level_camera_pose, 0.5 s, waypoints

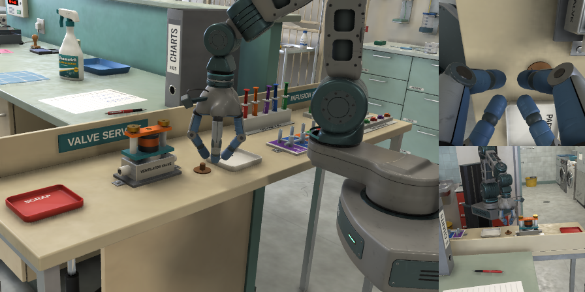R 15 377 1044, 0 100 0, 0 0 100, 26, tips 0 -23 158, 22 0 157, 0 22 158, -22 0 157. Base. Camera 439, 2 33 94, 100 -6 0
R504594511500600500500500600026t500500500i500500500m500500500r500500500 B500500500

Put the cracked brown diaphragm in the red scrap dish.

R498597518500600500501500600027t500500499
